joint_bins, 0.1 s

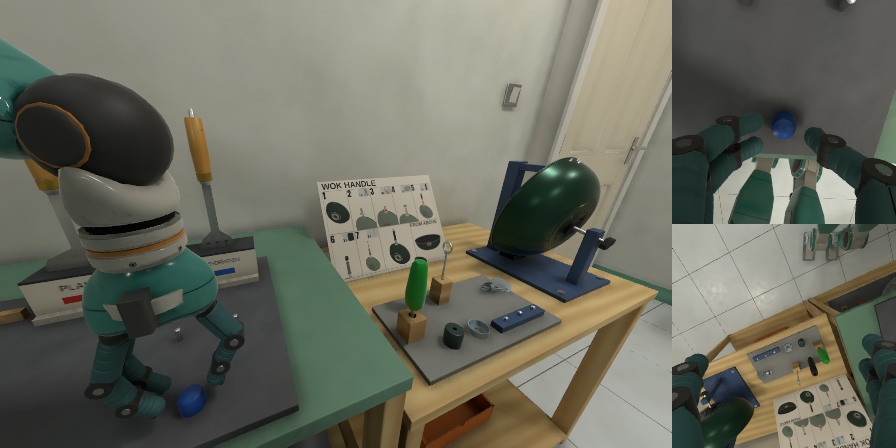R joints 120 90 -64 110 127 -116 -33, 329 -296 454, -1 0 -100, 0 100 0, 126, tips 0 -75 146, 12 74 147, -12 74 147. L joints 92 59 -97 122 -101 66 16, 361 154 48, 0 0 -100, 36 -93 0, 35, tips 0 26 146, 12 -26 147, -12 -25 147. Torso joints 470. Base. Camera 201 0 281, 94 0 -35, 0 -100 0

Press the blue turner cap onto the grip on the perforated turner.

128 128 128 128 128 128 128 255 128 128 128 128 128 128 128 128 128 126 127 127 127 126 127 128 70 128 128 128 128 128 128 128 128 128 128 128 128 128
